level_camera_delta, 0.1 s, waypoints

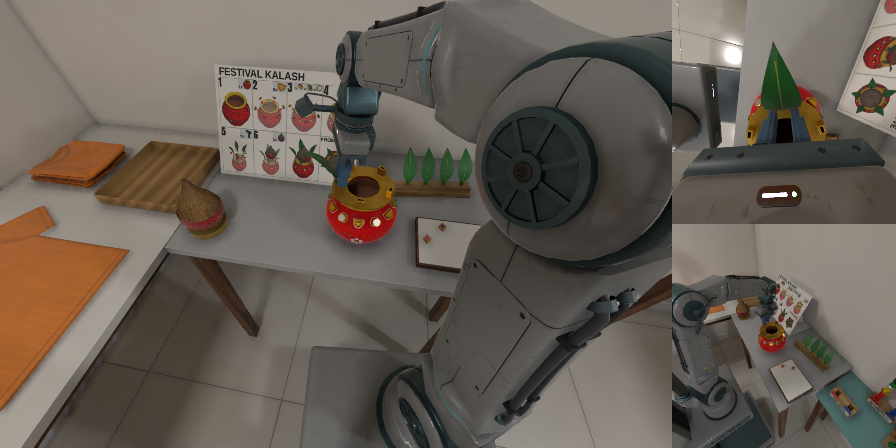R 12 375 441, -14 99 -1, -14 0 99, 19. Base. Camera 557, 0 77 64, 100 0 0

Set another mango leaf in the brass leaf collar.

R500499500501499500500 B500500500
